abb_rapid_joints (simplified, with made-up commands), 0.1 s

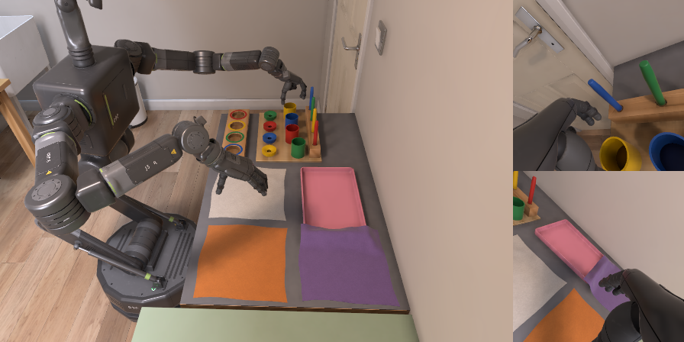R joints 100 61 -86 106 76 -66 33, 531 -262 212, 0 0 -100, 97 26 0, 96, tips 15 -12 123, 21 106 124, 4 106 125, -13 107 122, -28 104 102. L joints 63 44 -46 76 33 -82 53, 630 404 99, 0 0 -100, -82 -57 0, 79, tips 15 0 125, 23 -94 125, 6 -94 125, -10 -40 66, -21 -39 60. Torso joints 252. Base. Camera 696 -934 891, -13 73 -67, 99 14 -4
T_ROB_R: MoveAbsJ [99.6,61.3,-86.0,105.8,75.5,-65.6,33.0], v10, fine, tool0;
T_ROB_R: g_MoveTo 96.0;
T_ROB_R: Set_thumb [15.0,-12.1,123.1];
T_ROB_R: Set_index [21.1,105.7,124.2];
T_ROB_R: Set_middle [4.0,106.4,125.3];
T_ROB_R: Set_ring [-12.5,106.8,121.6];
T_ROB_R: Set_little [-28.2,104.4,102.2];
T_ROB_L: MoveAbsJ [63.0,43.8,-45.6,75.7,32.6,-81.5,53.4], v10, fine, tool0;
T_ROB_L: g_MoveTo 79.3;
T_ROB_L: Set_thumb [15.1,0.3,124.5];
T_ROB_L: Set_index [23.4,-94.0,125.5];
T_ROB_L: Set_middle [6.1,-93.9,125.2];
T_ROB_L: Set_ring [-9.9,-39.9,65.8];
T_ROB_L: Set_little [-21.5,-39.0,60.0];
Set_torso [251.9];
Set_base [0.0,0.0,0.0];

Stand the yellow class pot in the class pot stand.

T_ROB_R: Set_thumb [14.9,-12.0,123.1];
T_ROB_R: Set_index [21.1,105.6,124.3];
T_ROB_R: Set_middle [3.9,106.3,125.3];
T_ROB_R: Set_ring [-12.6,106.7,121.6];
T_ROB_R: Set_little [-28.2,104.3,102.2];
T_ROB_L: MoveAbsJ [60.3,44.7,-45.5,79.2,32.1,-81.8,55.8], v150, fine, tool0;
T_ROB_L: g_MoveTo 79.7;
T_ROB_L: Set_thumb [15.2,1.3,124.5];
T_ROB_L: Set_index [23.5,-94.1,125.4];
T_ROB_L: Set_middle [6.8,-94.0,125.2];
T_ROB_L: Set_ring [-10.0,-40.0,65.6];
T_ROB_L: Set_little [-21.3,-38.9,60.2];
Set_base [0.0,-0.2,0.0];
